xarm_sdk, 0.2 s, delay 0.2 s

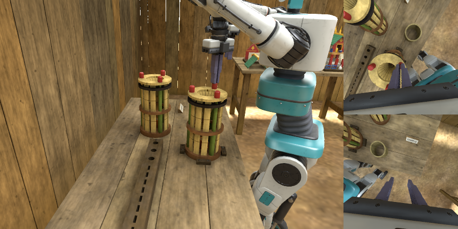R 371 -313 348, 1 0 -100, 51 -86 1, 50. L 309 76 319, 1 -1 -100, -49 -87 0, 6. Base. Camera -1 1044 608, 43 -81 -41, -88 -47 2
right.set_servo_cartesian([370.6, -312.8, 348.2, 179.7, -0.2, 30.3])
right.set_gripper_position(331)
left.set_servo_cartesian([309.0, 75.6, 319.1, 179.9, -0.8, -29.3])
left.set_gripper_position(37)
base.move(0.0, 0.0, 0.0)

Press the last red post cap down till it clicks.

right.set_servo_cartesian([372.5, -312.3, 348.5, 179.7, -0.1, 30.4])
left.set_servo_cartesian([306.3, 90.4, 344.0, 179.9, -0.1, -29.4])
left.set_gripper_position(303)
base.move(0.0, 0.1, 0.0)
